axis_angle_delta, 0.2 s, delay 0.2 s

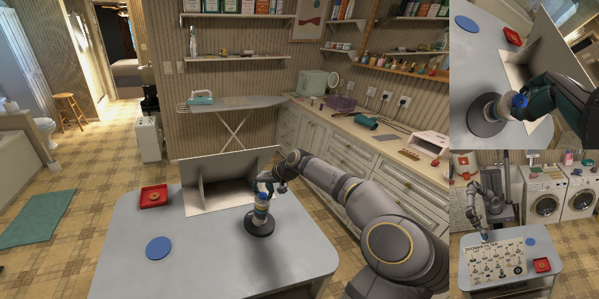R 525 -113 1022, -1 -2 -100, 82 57 -2, 34, tips 13 16 104, 18 63 106, 4 62 105. Base. Camera 27 138 1538, 84 -19 -51, -22 -98 0

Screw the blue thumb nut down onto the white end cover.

position: 0.0 -0.2 0.0; rotation: 0.02 0.01 1.00 50.1; thumb: 0.0 0.0 0.0; index: 0.0 0.0 0.0; middle: 0.0 0.0 0.0
base: 0.0 0.0 0.0
